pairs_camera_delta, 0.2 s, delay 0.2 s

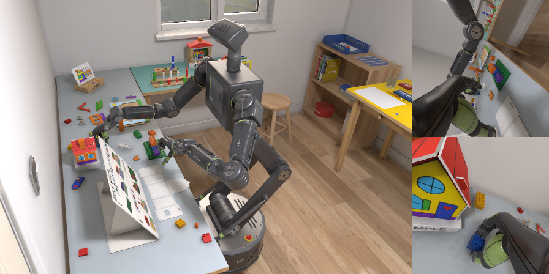R -565 39 1856, -4 83 56, -99 -12 12, 29, tips 15 22 125, 24 66 126, 6 65 126, -10 40 66, -22 39 59. L -208 83 1641, -59 61 52, 24 76 -61, 87, tips 15 4 124, 23 -97 126, 7 -98 125, -10 -40 66, -22 -39 60. Base. Camera 1109, 3 -83 -56

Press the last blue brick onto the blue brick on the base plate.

R: grip=-17 thumb thumb_x=+2 thumb_y=+21 thumb_z=-6 index index_x=-1 index_y=-9 index_z=-3 middle middle_x=+0 middle_y=-10 middle_z=-5 ring ring_x=+0 ring_y=+0 ring_z=-3 little little_x=+1 little_y=+0 little_z=-2 | L: position x=+0 y=+0 z=+0 thumb thumb_x=+0 thumb_y=+0 thumb_z=+0 index index_x=+0 index_y=+0 index_z=+0 middle middle_x=+0 middle_y=+0 middle_z=+0 ring ring_x=+0 ring_y=+0 ring_z=+0 little little_x=+0 little_y=+0 little_z=+0 | base forward=+0 left=+0 turn_left=+0.0
